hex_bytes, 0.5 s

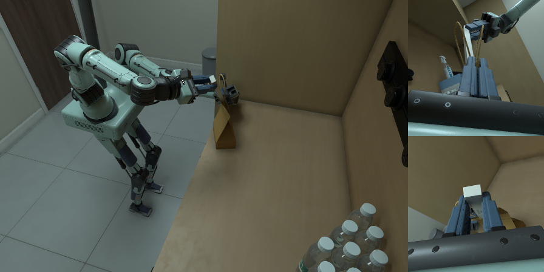R 19 470 744, 83 22 51, 37 47 -80, 22. L 64 606 891, -29 -60 -74, -86 50 -6, 6. Camera 801, 0 68 73, 100 0 0

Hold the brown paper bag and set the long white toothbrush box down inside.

70A8118BB7A080078DD19800800800800800800FFF
